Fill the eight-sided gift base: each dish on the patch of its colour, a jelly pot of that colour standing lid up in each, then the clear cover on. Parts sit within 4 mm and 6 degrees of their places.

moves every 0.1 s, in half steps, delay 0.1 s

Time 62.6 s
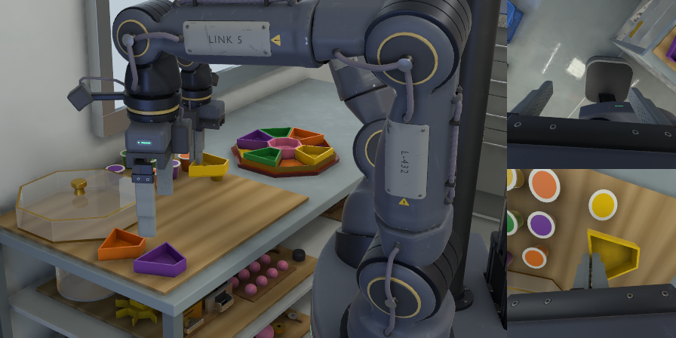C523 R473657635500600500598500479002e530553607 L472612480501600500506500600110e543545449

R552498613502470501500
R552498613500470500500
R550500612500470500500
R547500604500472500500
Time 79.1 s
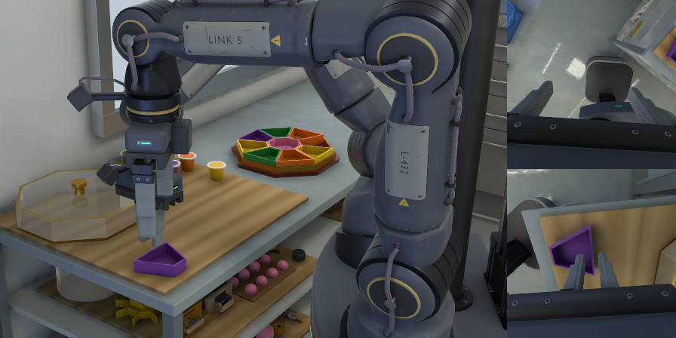C523 R458663555500600500417500556019e511558590 L472612480501600500506500600110e543545449

hold
hold
R502502501
R502508501
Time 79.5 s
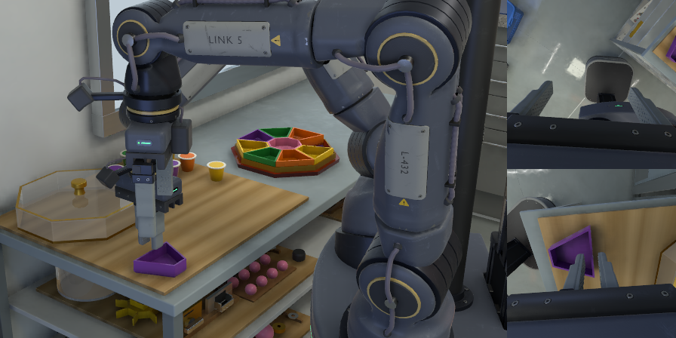C523 R458664555500600500417500556019e510558590 L472612480501600500506500600110e543545449

R502516501
R502520501
R502518501
R502512501500500500481
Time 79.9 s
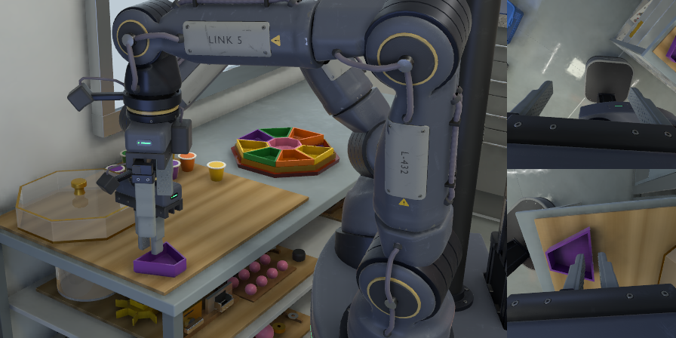C523 R458667556500600500417500556019e509559590 L472612480501600500506500600110e543545449

hold
R502500501
hold
R502496501
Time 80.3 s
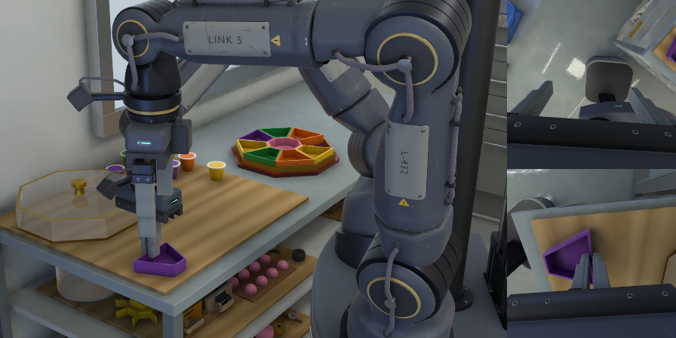C523 R458669556500600500417500556002e508560589 L472612480501600500506500600110e543545449

R505486506500502500500
R513470515500508500500
R530454540500520500500
R546446565500532500500
